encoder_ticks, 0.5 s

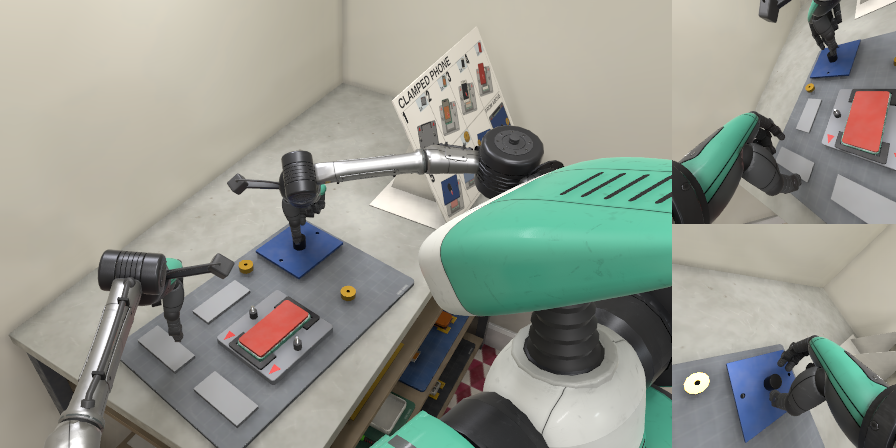R joints 112 18 -96 77 -119 93 -84, 654 -73 68, 0 0 -100, 78 -62 0, 38, tips 15 20 124, 24 73 125, 6 74 125, -10 40 66, -21 39 60. L joints 128 66 -106 107 94 -57 12, 568 220 111, 0 0 -100, -86 50 0, 40, tips 15 -9 124, 15 -84 125, 6 -44 74, -10 -40 66, -21 -39 60. Torso joints 153. Base. Camera -58 425 795, 59 -49 -64, -65 -76 -1
3326,2252,957,2921,697,3105,1097,38,15,20,124,24,73,125,6,74,125,-10,40,66,-21,39,60,3509,2796,844,3268,3115,1404,2186,40,15,-9,124,15,-84,125,6,-44,74,-10,-40,66,-21,-39,60,153,0,0,2048

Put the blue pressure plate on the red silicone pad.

3305,2255,944,2929,683,3088,1115,33,15,23,124,24,71,125,6,72,125,-10,40,66,-21,39,60,3509,2796,844,3268,3115,1404,2187,40,15,-10,124,15,-84,125,6,-44,74,-10,-40,66,-21,-39,59,153,0,0,2048
